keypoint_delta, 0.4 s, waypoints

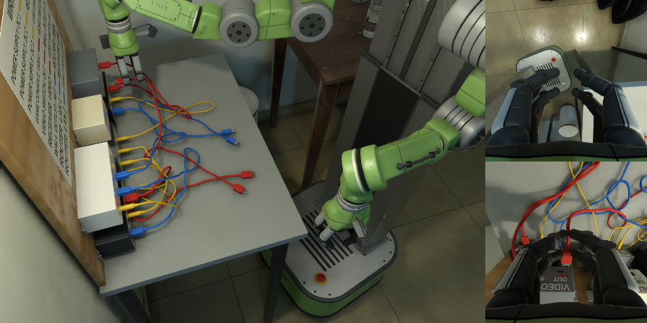R -305 682 851, -2 100 -2, 39 -1 -92, 0, tips 18 -4 147, 18 12 147, -18 15 145, -18 -13 144. L 218 791 417, -1 100 0, -98 0 -20, 20, tips 18 18 147, 18 -18 147, -18 -18 147, -18 18 147. Base. Camera 841, 0 78 63, 100 0 0

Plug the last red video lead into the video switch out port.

R477511501499501500499501500t500543463i500444446m500446452r500550456 L500500500496500499505500501t500499500i500499501m500500500r500501500 B500500500
